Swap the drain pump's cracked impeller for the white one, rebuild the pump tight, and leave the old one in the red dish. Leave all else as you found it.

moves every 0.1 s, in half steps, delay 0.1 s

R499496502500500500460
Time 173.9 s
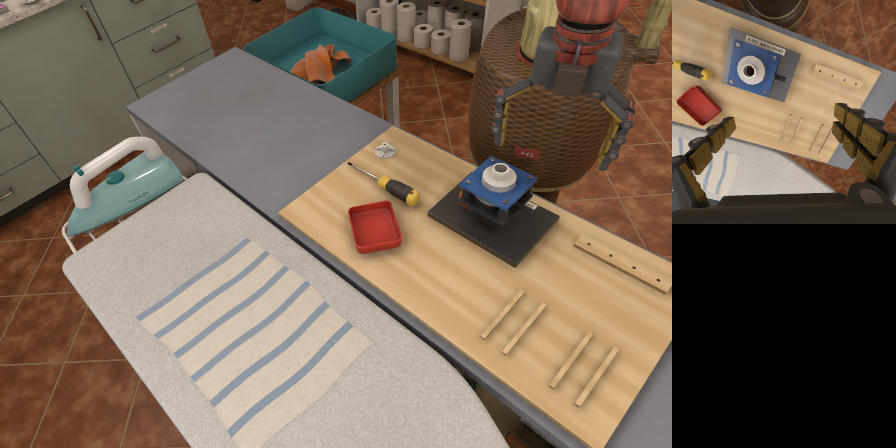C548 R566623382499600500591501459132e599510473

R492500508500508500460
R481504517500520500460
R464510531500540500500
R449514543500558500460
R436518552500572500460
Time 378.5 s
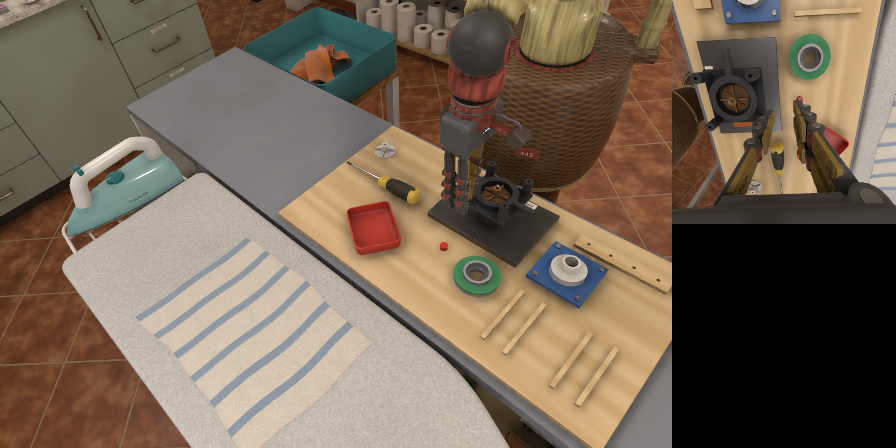C548 R538651392499600499429499430028e584522466

R588496557
R568532545
R535550525
R508550508
R499536502
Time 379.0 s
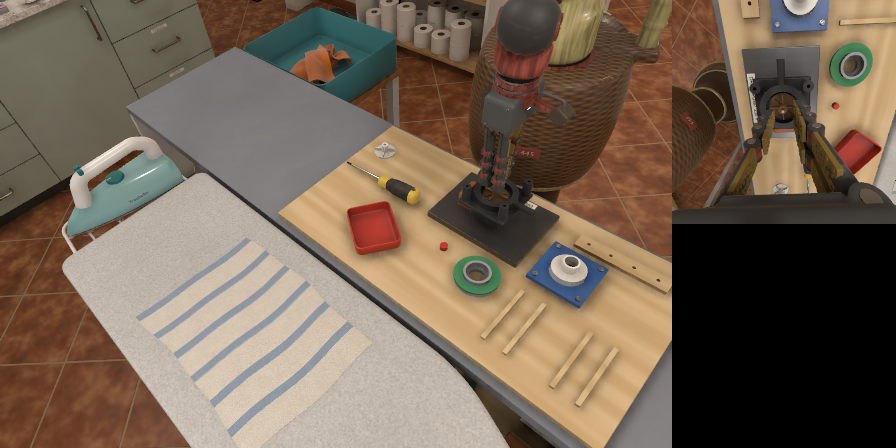C548 R556653403499600500429499430028e594516475

R499518502500500498481
hold
hold
hold
hold
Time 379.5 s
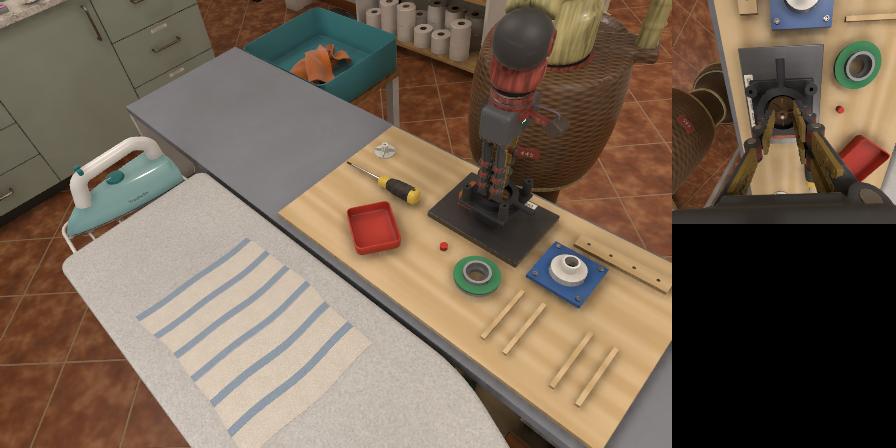C548 R556657403500600500429500430025e592518473

hold
hold
hold
hold
hold
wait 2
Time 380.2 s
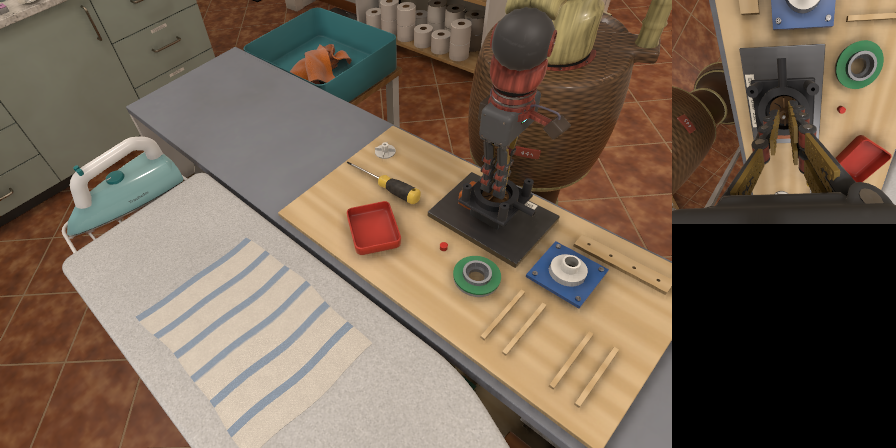C548 R556657403501600501429501430013e592518473

R498490500
R498482500
R498464500
R498448500
R498432500
R492428502
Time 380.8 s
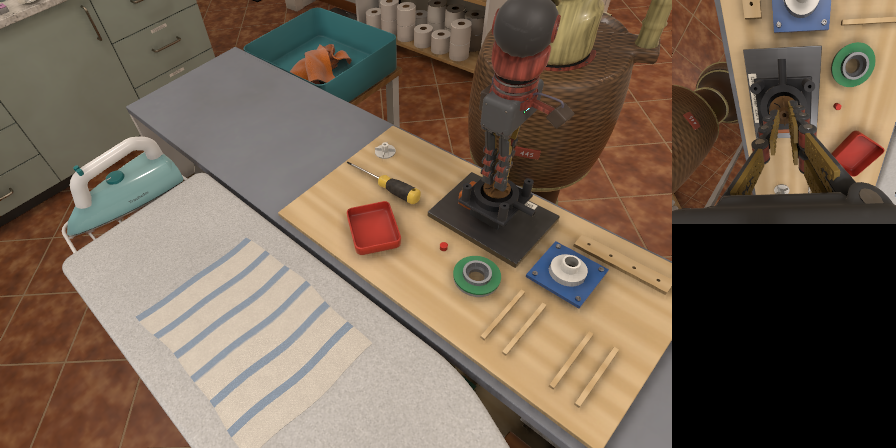C548 R556652403501600501429501430013e594516475

R466442502
R430466498500500500500
R392494497
R371512496
R366530497
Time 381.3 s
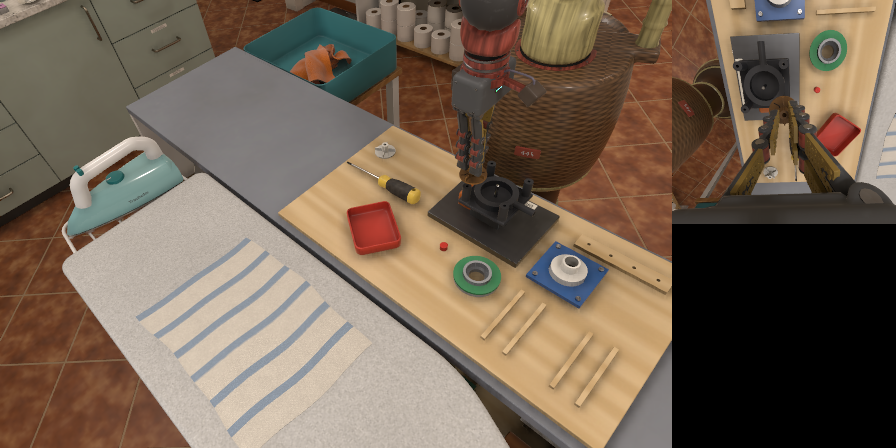C548 R541642403501600500429501430013e590515477

R370542498
R372552500
R376554499
R385554499
R397552498
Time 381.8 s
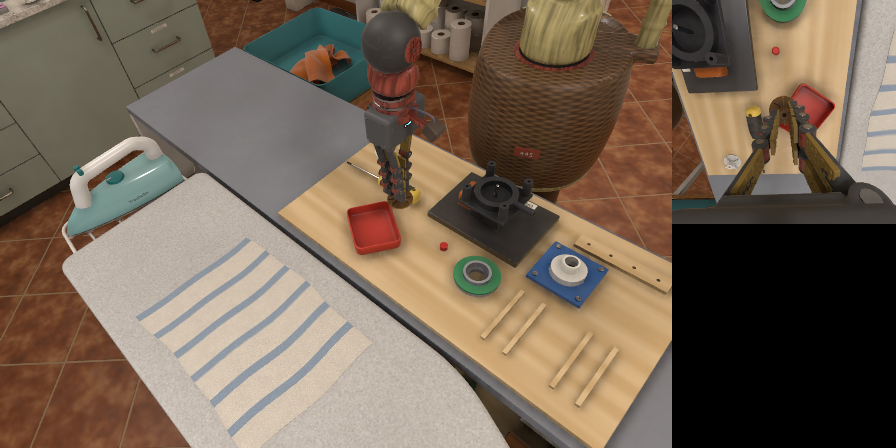C548 R511652402501600501429501430013e571526467

R430546498
R465538500
R494522499
hold
hold
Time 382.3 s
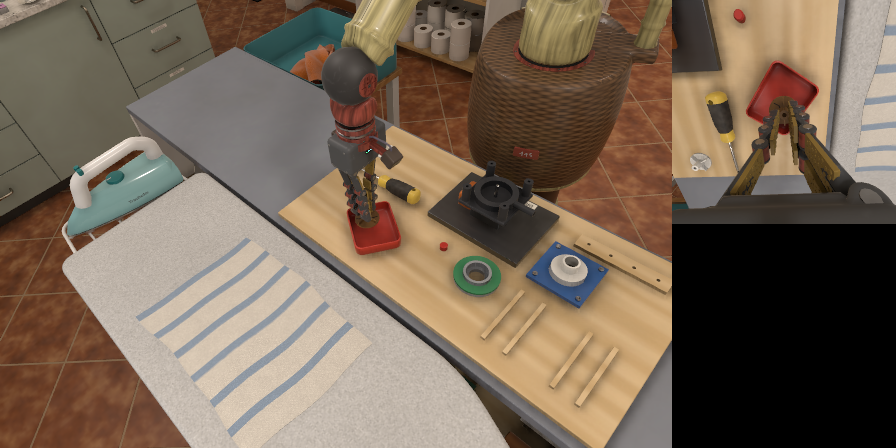C548 R496664401500600500429500430013e559536462

hold
hold
hold
hold
R506496501
hold
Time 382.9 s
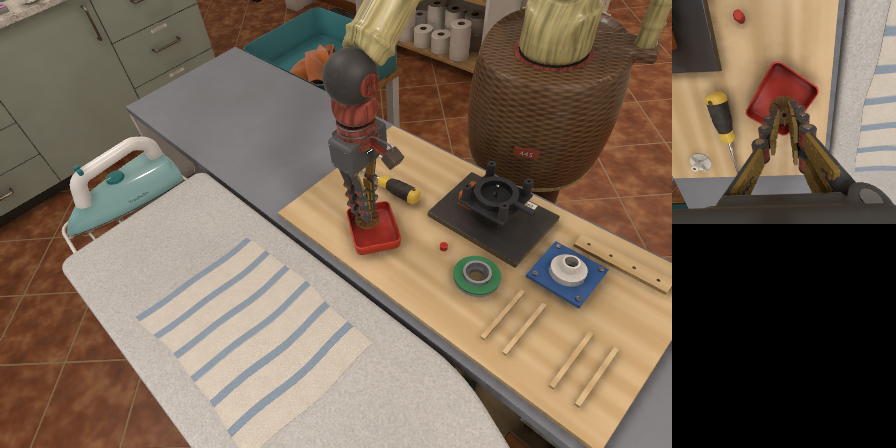C548 R496664401500600500429500430013e559536462

R504496499
hold
hold
hold
R514502499
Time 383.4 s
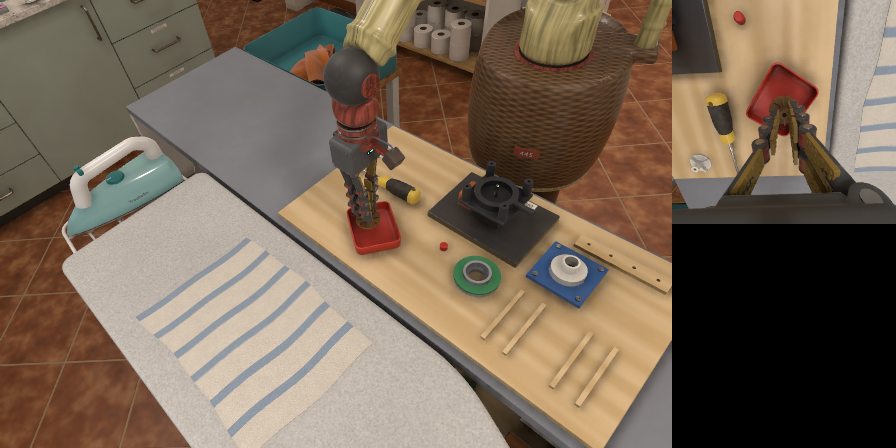C548 R496664401500600500429500430013e559536462

R521510495
R521524495
R512532497
R504532501
R500522502498500500500
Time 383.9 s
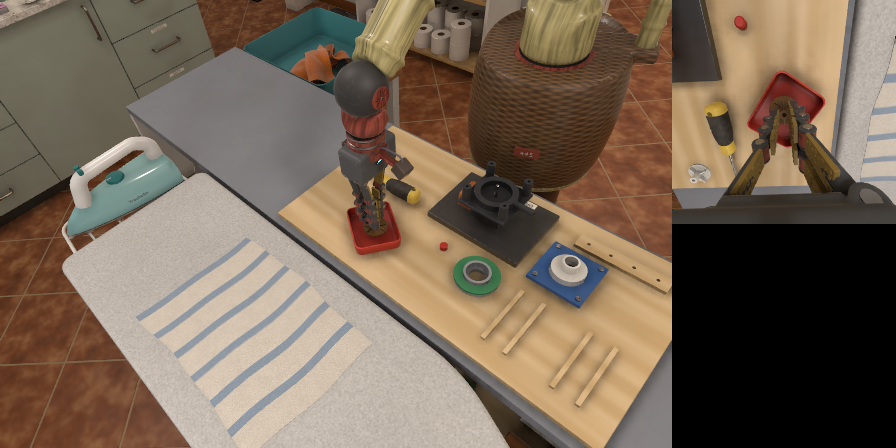C548 R499670400500600500429500430013e560538460

R503508503
hold
hold
hold
hold
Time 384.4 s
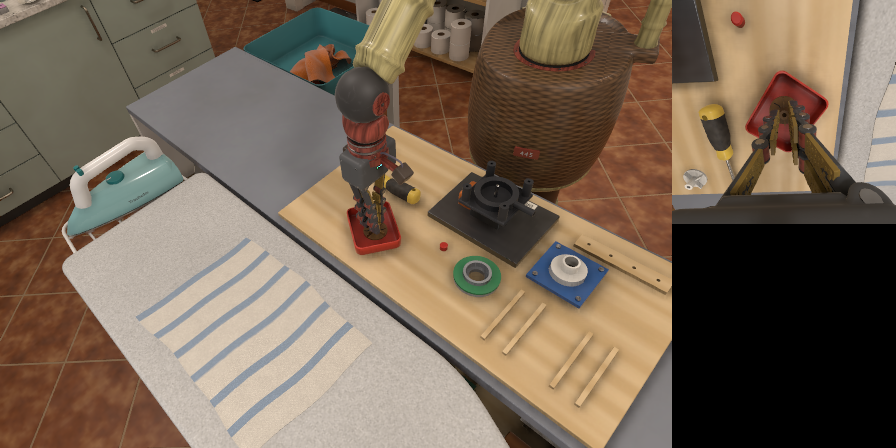C548 R499672400500600499429500430013e559539460

R502496500500500500515
hold
R502496501
hold
hold
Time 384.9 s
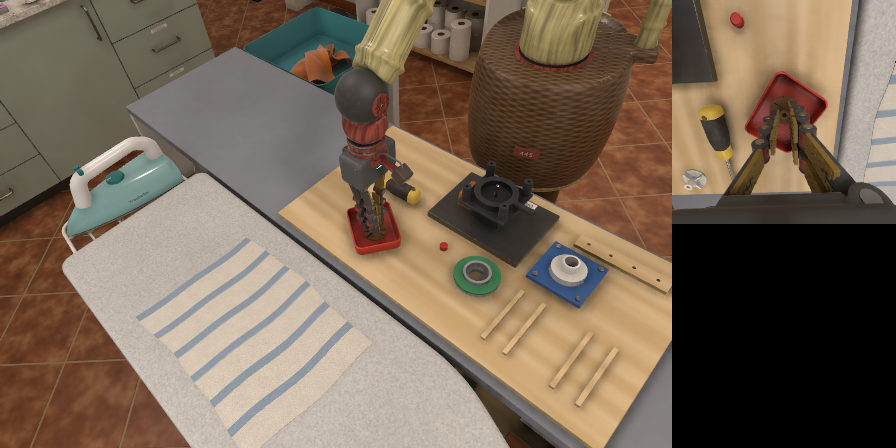C548 R499672400500600500429500430015e559539460

hold
hold
hold
R502486501
R502468501
R504450518
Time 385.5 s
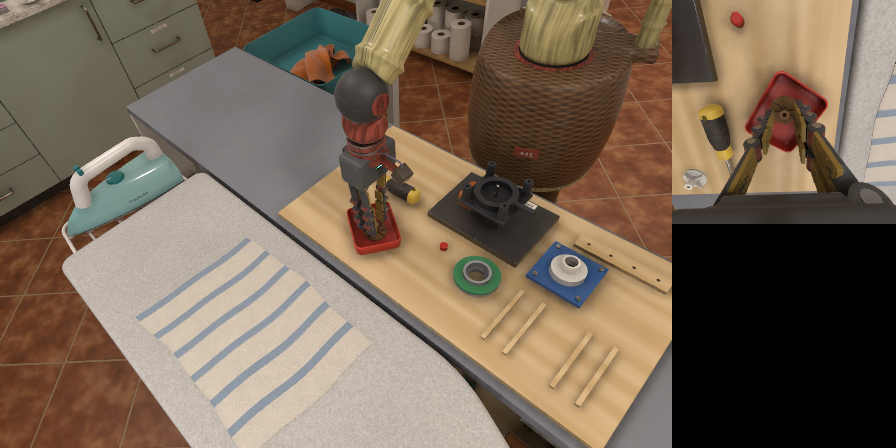C548 R499671400500600500429500430028e559539460

R508440550
R510444586
R513460616
R515480632
R516492636
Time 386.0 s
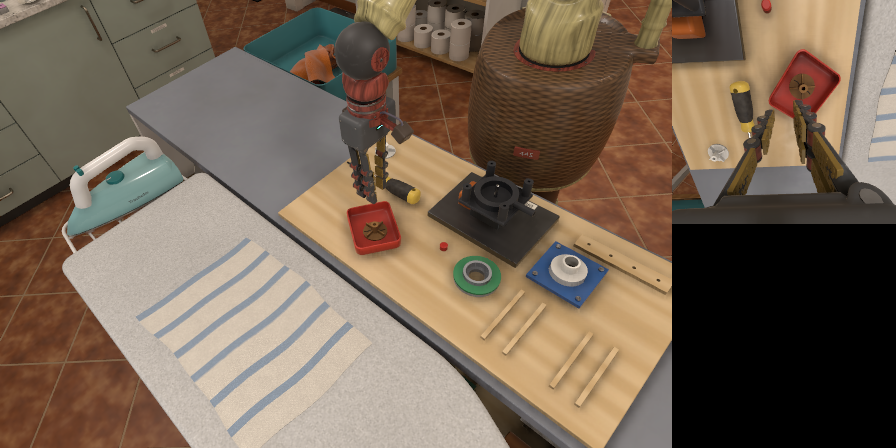C548 R500660415500600499429499430028e565528471

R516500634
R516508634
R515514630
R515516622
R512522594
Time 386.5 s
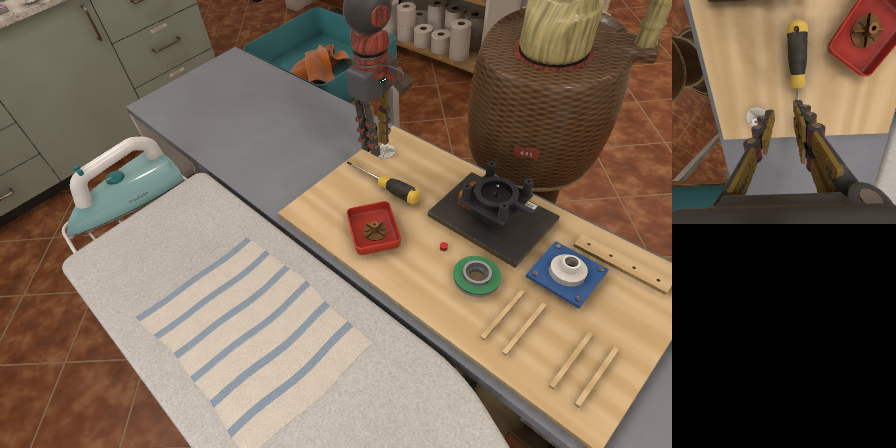C548 R504661448500600499429499430028e570520488

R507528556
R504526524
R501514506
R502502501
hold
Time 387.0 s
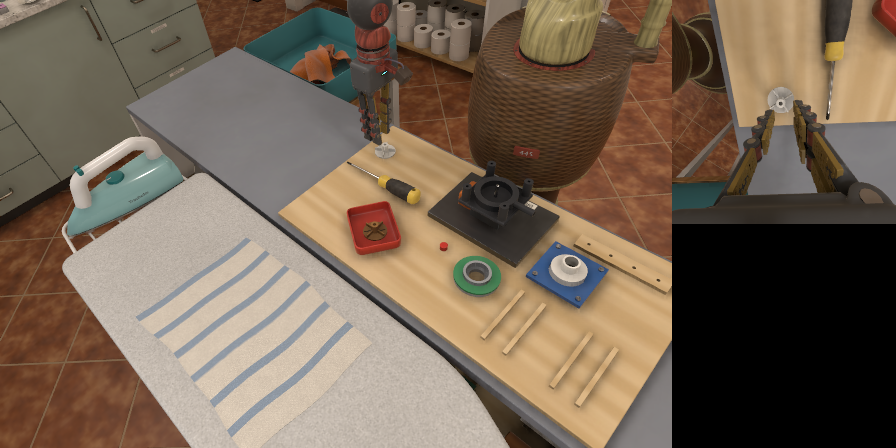C548 R505667461500600499429500430028e570521493

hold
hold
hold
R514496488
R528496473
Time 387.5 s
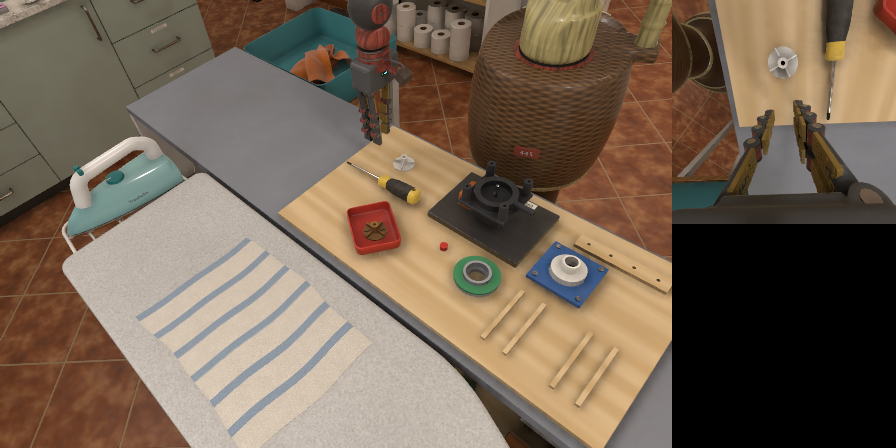C548 R505667462500600500429500430028e570521493

R548496453
R556496443
R551496449
R539496464
R521496483
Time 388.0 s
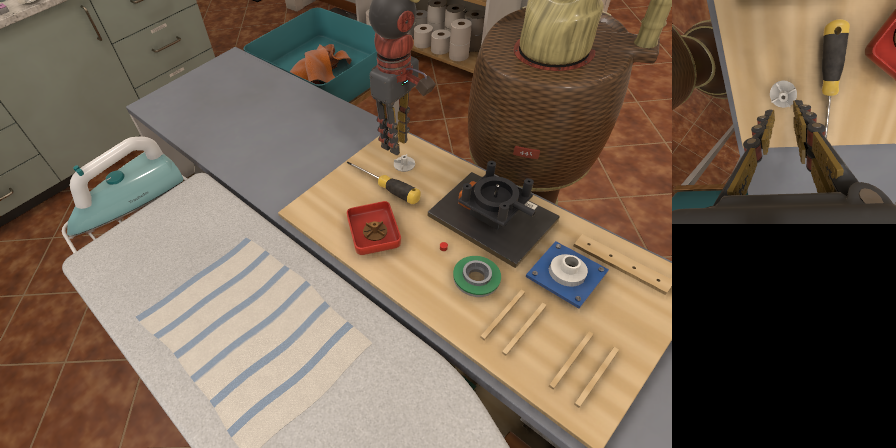C548 R515667451500600500429500429028e575520489

hold
hold
hold
hold
R502510500
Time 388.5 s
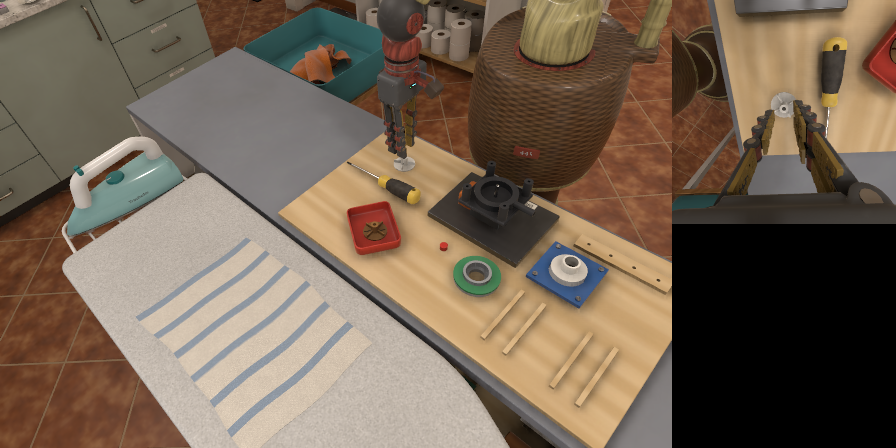C548 R518667448500600500429500429028e576519488

R502522500
R502530501
R502526501
R502516501500502502500
hold
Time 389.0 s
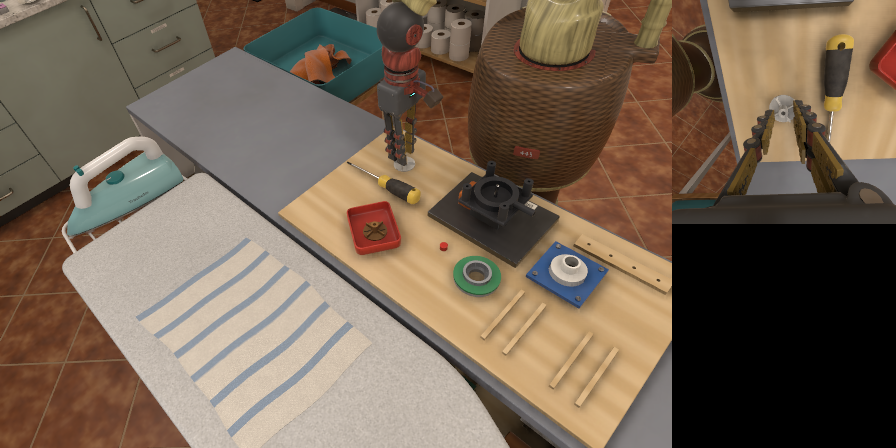C548 R518671448500600500429500429028e573522486

hold
R502496501500500500481
R502496501
hold
hold
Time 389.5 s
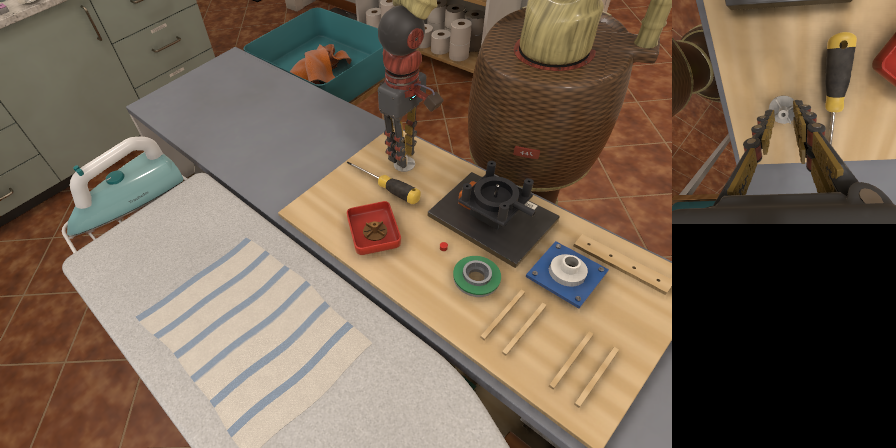C548 R518673448500600500428500430028e572522486

hold
hold
hold
hold
R502498501500500500496
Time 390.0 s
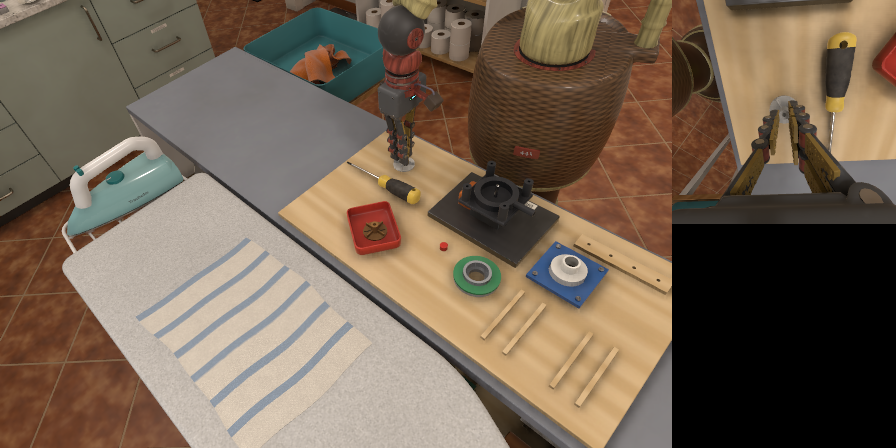C548 R518673448500600500428500430013e572522486

R502498501500500500504
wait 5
R504476499
R507454494
R526430473
R549422449
R568418424
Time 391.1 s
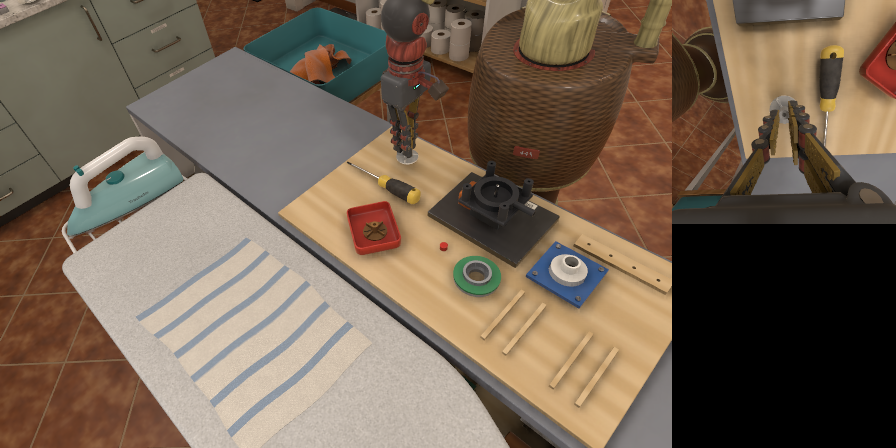C548 R521664445500600500428500430013e577519488

R578420413
R581424409
R583428408
R586442403
R587460401
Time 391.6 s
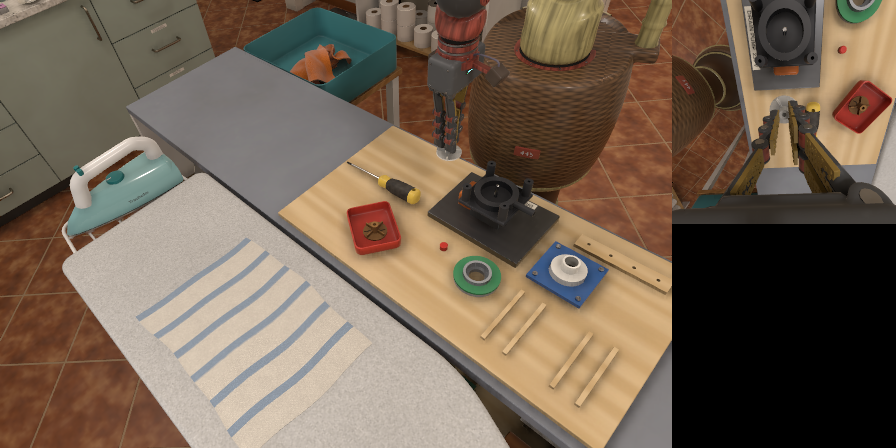C548 R540645423499600501428500430013e592512488

R584488404
R575512416
R549532447
R521536476
R503526497
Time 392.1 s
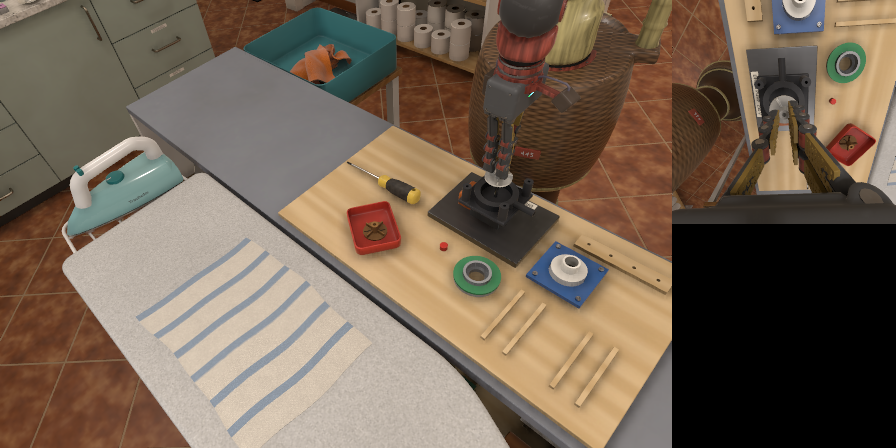C548 R557646403499600501428500430013e596514479

hold
hold
hold
R500498502
hold
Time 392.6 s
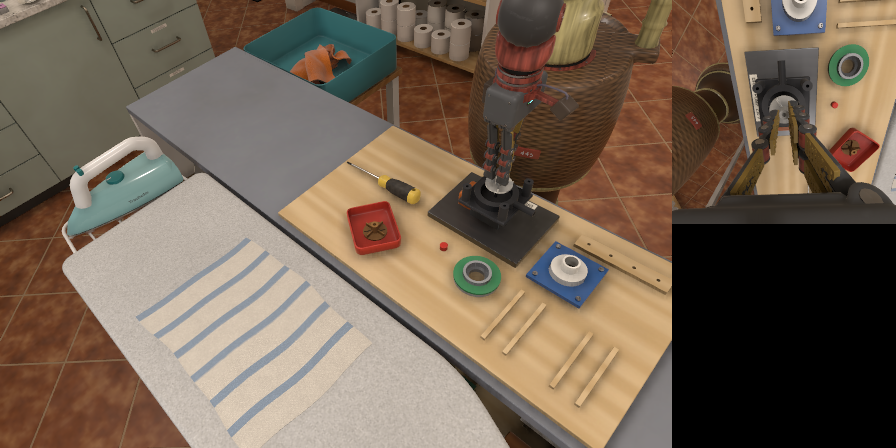C548 R557649403500600500428500430013e595515477

hold
R497498505
hold
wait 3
R499500504
R499502504
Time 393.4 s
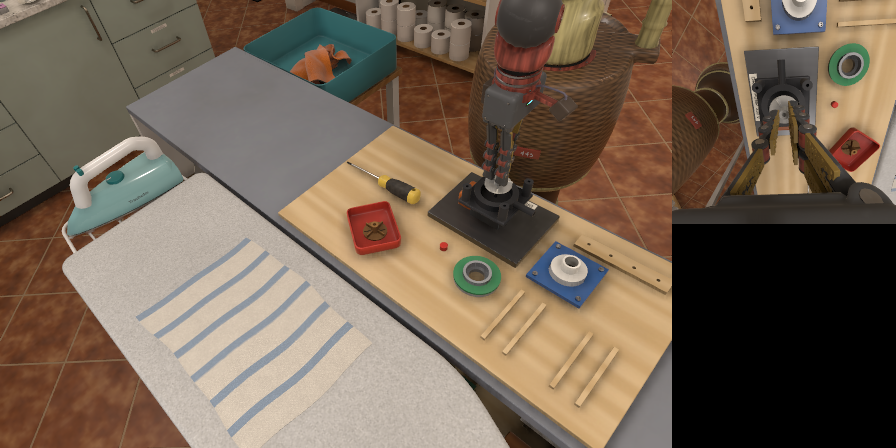C548 R556649403500600500428500430013e595515477

R499502502
R498502500
R500502502
R503502505
R501502506
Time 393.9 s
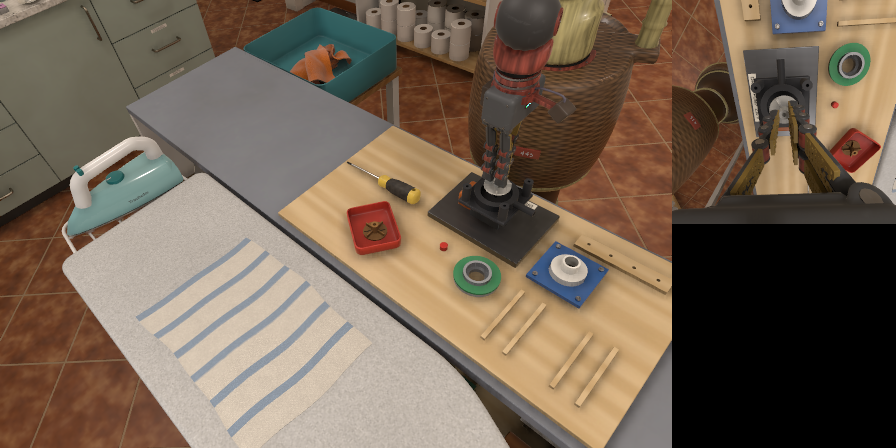C548 R556650403500600500428500430013e594515476

R499504506
R497506503
R498506500
R500508502
R500508502
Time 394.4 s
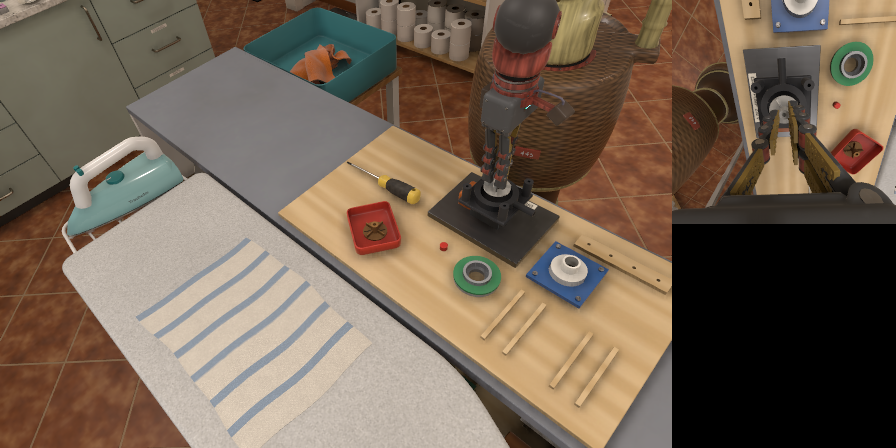C548 R556652404500600500428500430013e594516476

R500510502
R500510502
R499510502
R499508502
R499508502
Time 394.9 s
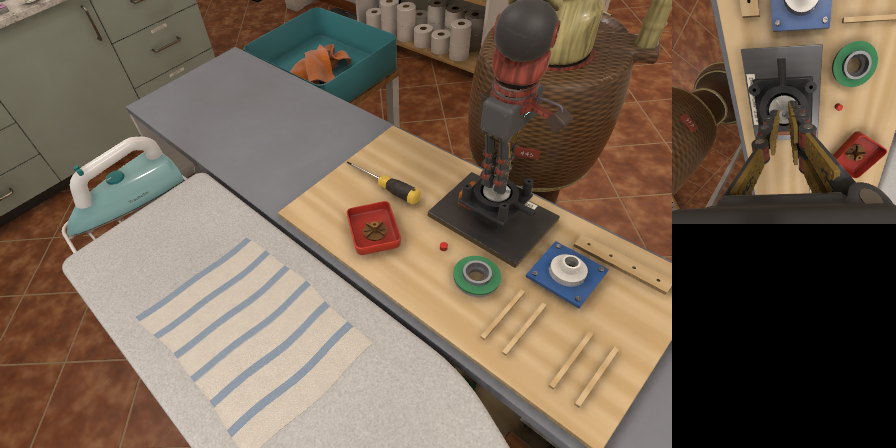C548 R556655404500600500428500430013e593517474

R500508502
R500508502
R499508502
hold
hold
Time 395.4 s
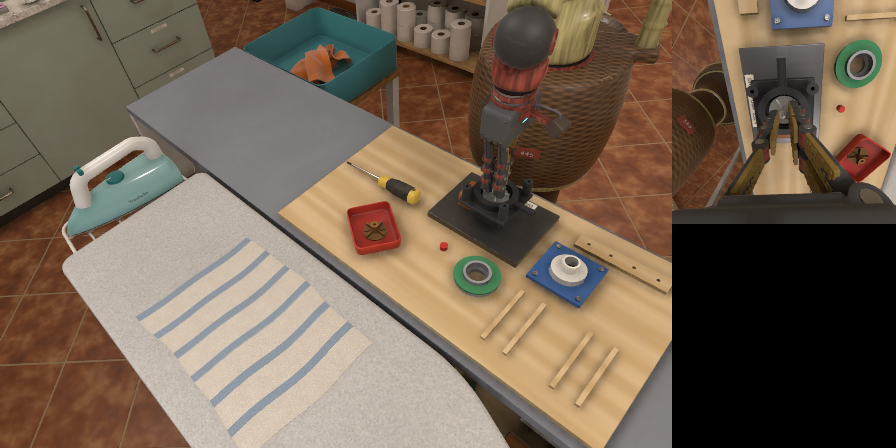C548 R556657404500600500428500430013e592518473

R499500502500498500515
hold
R500500502500500500500
hold
hold
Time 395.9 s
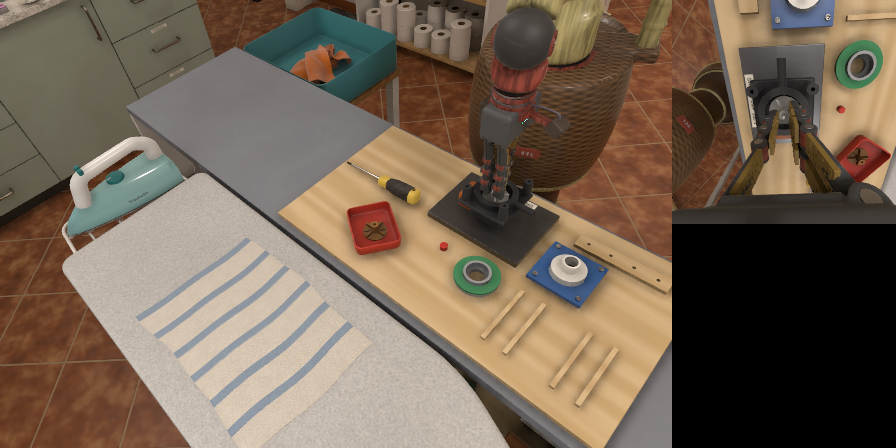C548 R556658403500600500429500430018e592518473

hold
R499492504
R499470502
R496444499
R476434487
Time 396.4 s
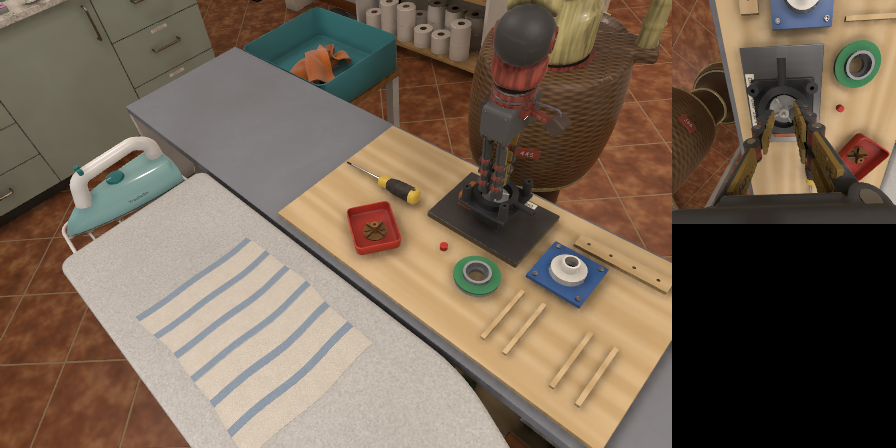C548 R556655403500600500429500430028e593518474

R453444474
R426476456
R412510443500498500500
R416552448
R431578459
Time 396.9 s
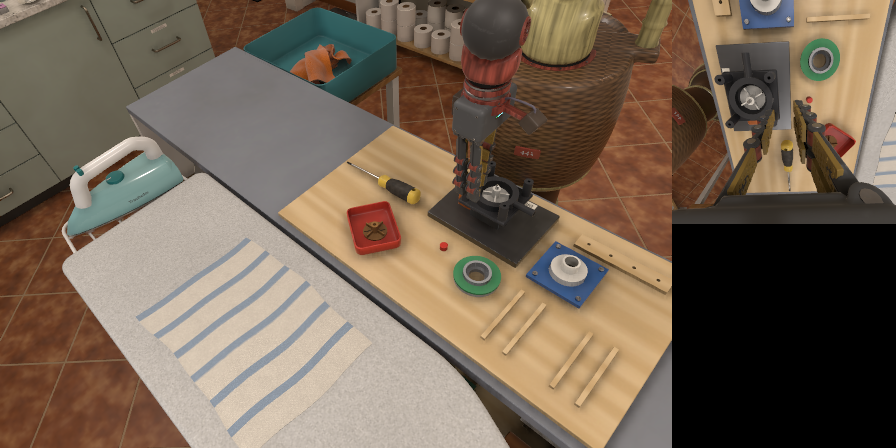C548 R541649393500600500429500429028e587519470

R450588473
R464580480
R479562489
R491544496
R498522500
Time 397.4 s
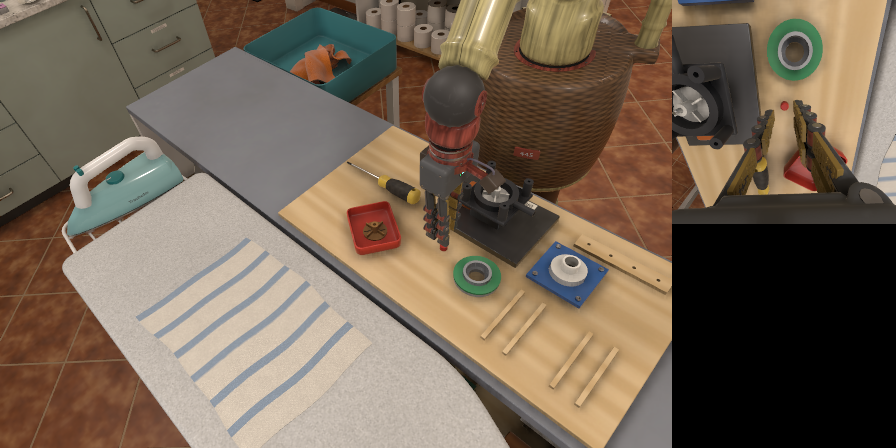C548 R531668387500600501429501429028e576532456

hold
hold
hold
hold
R502510501
R504522501
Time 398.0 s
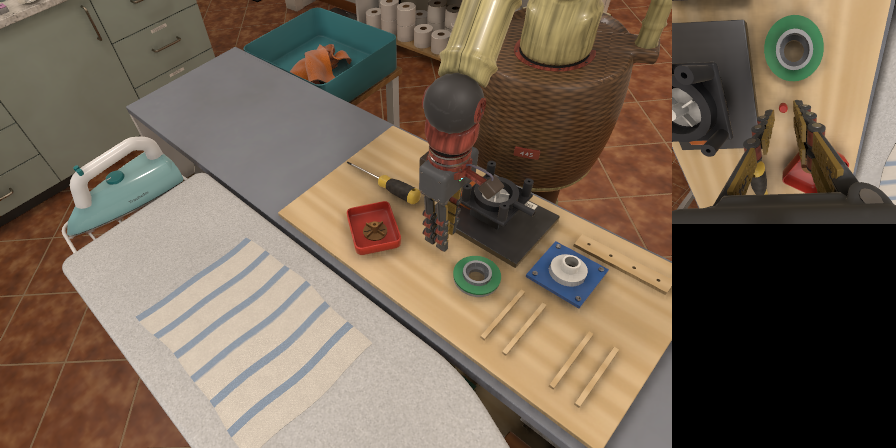C548 R530670387500600500429500429028e575533455

R504530501
R502526500
R500514502
hold
hold
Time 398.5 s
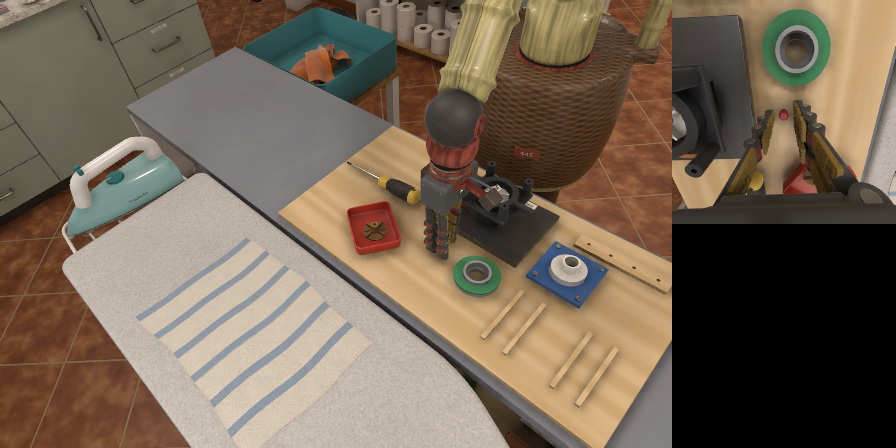C548 R531676387500600500429500429028e574536453

R500496502500500500472
R500498502
hold
hold
hold
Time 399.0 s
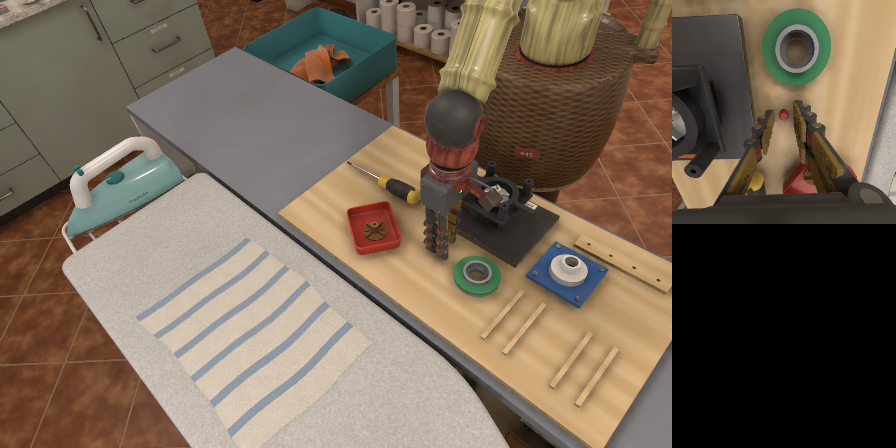C548 R531676387500600500429500429028e574536453

hold
hold
hold
hold
hold
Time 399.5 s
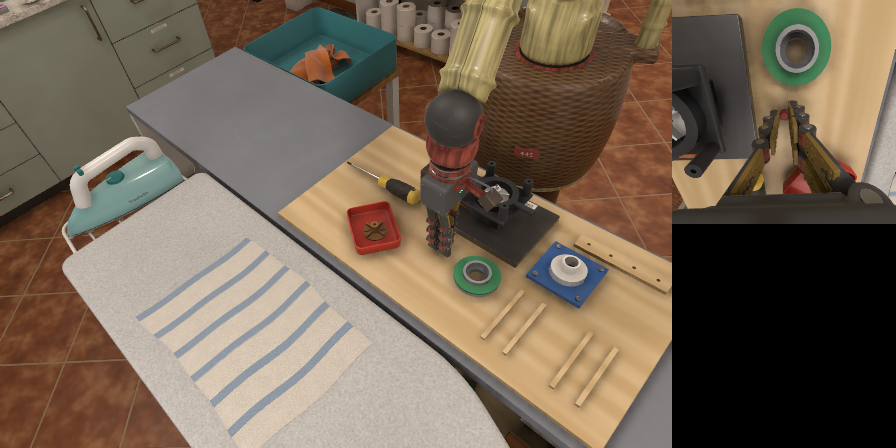C548 R531676387500600500429500429013e574536453

hold
hold
R500478502
R503456503
R510424508
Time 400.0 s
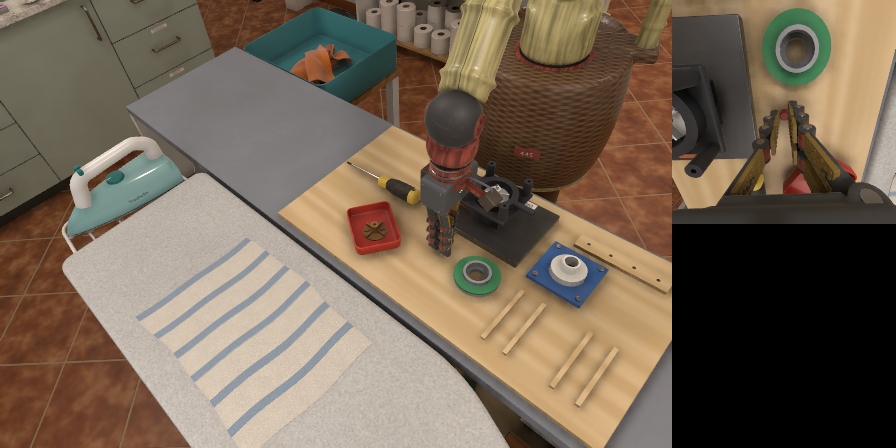C548 R531675387500600500429500429012e574536453

R523404517
R535386525
R549386532
R568406545
R588438557
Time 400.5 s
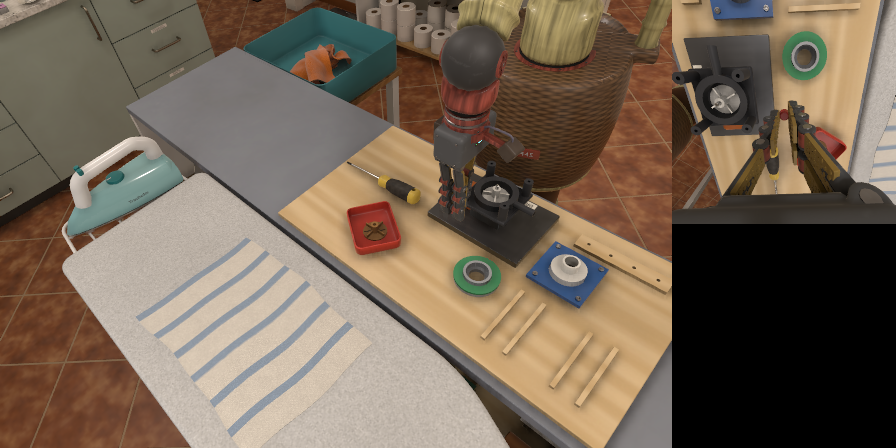C548 R537652391499600499429499429012e583523465

R591482561
R581514553
R549536533
R520538516
R501524504
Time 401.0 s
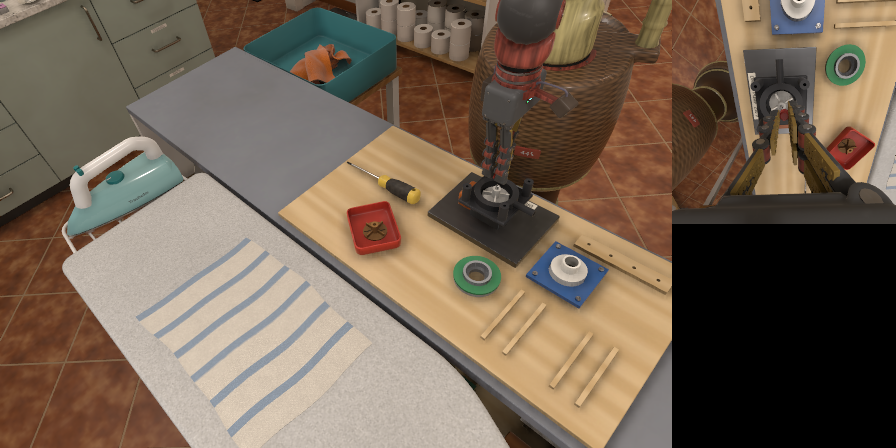C548 R556649403499600500429499429012e595515477

hold
hold
hold
hold
R500498502
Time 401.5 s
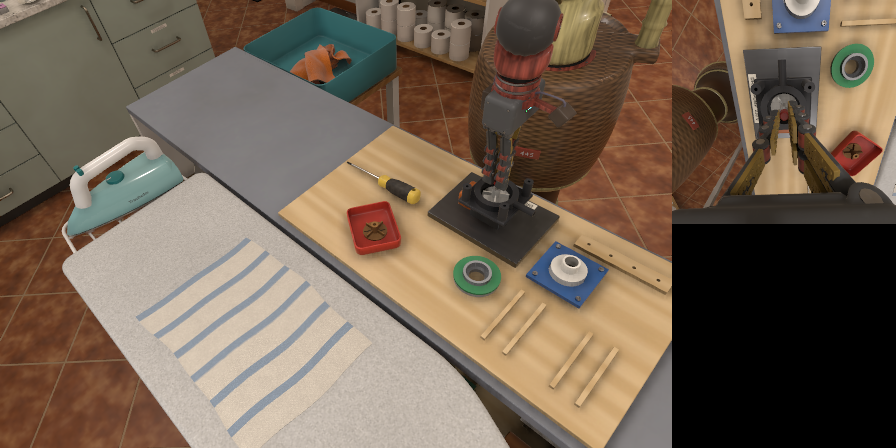C548 R557652403500600500429500429012e594516476

R500500502
R500502502
R499504502
R499504502
R501502504
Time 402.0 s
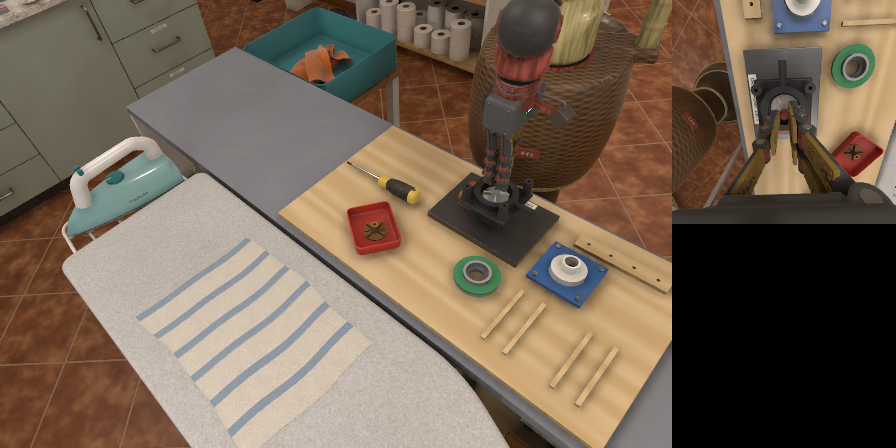C548 R557653403500600500429500429012e594516475

R503500503
R501500506
R497502505
R499504504
R500506502
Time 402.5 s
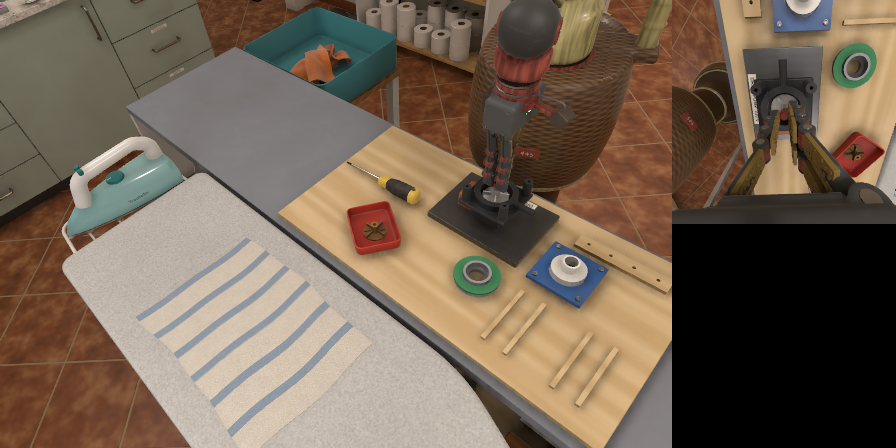C548 R557654404500600500429500429012e594517475

hold
hold
R499506502
R499514502
R499522502
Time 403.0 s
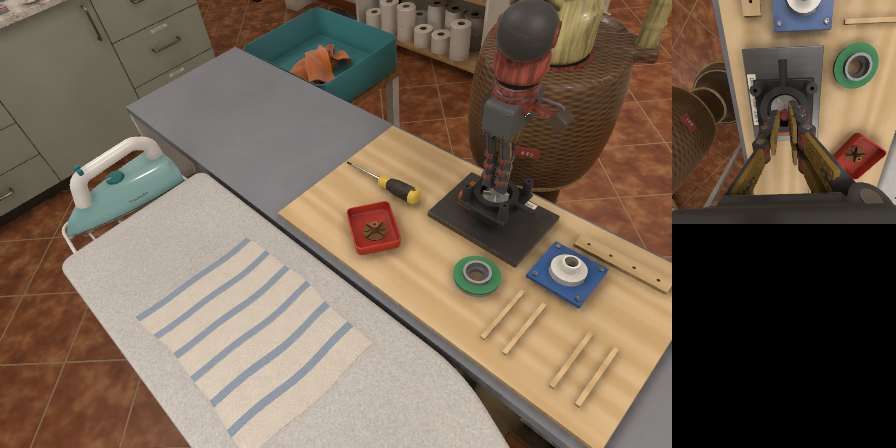C548 R557655403500600500429500429012e593517474

R500528502
R500528502
R500526502
R500514502
R500502502
